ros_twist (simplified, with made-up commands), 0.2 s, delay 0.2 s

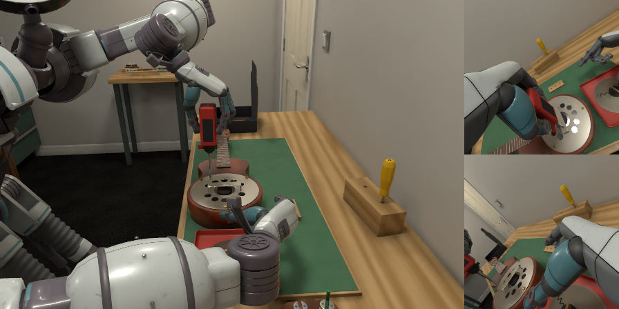R 673 -244 150, -40 85 -34, 91 42 0, 80, tips 21 -11 152, 21 126 154, 9 54 93. L 565 -55 274, -1 -1 -100, -100 -5 1, 36, tips 19 -27 153, 29 -82 155, 7 -84 155. Base. Camera 641 -881 585, -2 90 -43, 100 1 -2

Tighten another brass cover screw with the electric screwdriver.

right_twist: {linear: {x: 0.000, y: 0.000, z: 0.000}, angular: {x: 0.00, y: 0.00, z: 0.00}}
right_gripper: {position: 0.080}
right_thumb: {thumb_x: 0.000, thumb_y: 0.000, thumb_z: 0.000}
right_index: {index_x: 0.000, index_y: 0.000, index_z: 0.000}
right_middle: {middle_x: 0.000, middle_y: 0.000, middle_z: 0.000}
left_twist: {linear: {x: -0.057, y: 0.104, z: -0.052}, angular: {x: 0.02, y: -0.01, z: -0.44}}
left_gripper: {position: 0.021}
left_thumb: {thumb_x: 0.000, thumb_y: 0.000, thumb_z: 0.000}
left_index: {index_x: 0.000, index_y: 0.000, index_z: 0.000}
left_middle: {middle_x: 0.000, middle_y: 0.000, middle_z: 0.000}
cmd_vel: {linear: {x: 0.000, y: 0.000}, angular: {z: 0.00}}
